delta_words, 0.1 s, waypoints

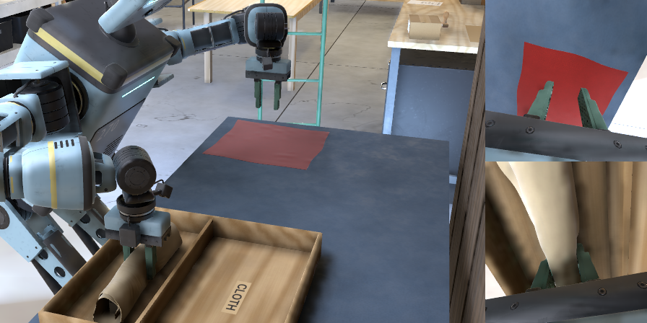R -184 666 1001, 1 100 0, 96 -1 -27, 29. L 72 535 1603, 1 100 -1, -95 1 30, 39. Base. Camera 1497, 0 40 92, 100 -1 0

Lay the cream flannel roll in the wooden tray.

R left 4 down 2 near 1 tipaway 0 close 1 L right 0 tipaway 0 B501500500
